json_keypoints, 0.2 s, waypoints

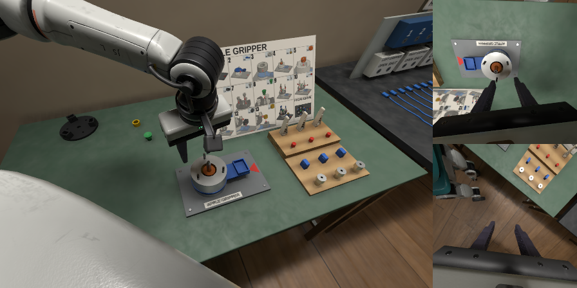R 401 -330 308, -1 0 -100, 96 -28 -1, 57. L 384 214 135, 14 19 -97, -81 58 -1, 53. Base. Camera 140 34 512, 59 29 -76, 44 -90 0
{"right": {"points": [401.4, -330.3, 428.5, 363.6, -319.4, 308.7, 437.7, -340.8, 308.2]}, "left": {"points": [366.6, 191.3, 251.9, 354.2, 235.3, 135.2, 413.2, 193.1, 135.6]}, "base": [0.0, 0.0, 0.000]}

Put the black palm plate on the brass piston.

{"right": {"points": [400.4, -328.8, 428.3, 363.0, -319.2, 308.3, 437.4, -339.5, 308.3]}, "left": {"points": [366.0, 287.5, 262.9, 334.6, 317.3, 145.3, 406.0, 304.5, 145.3]}}
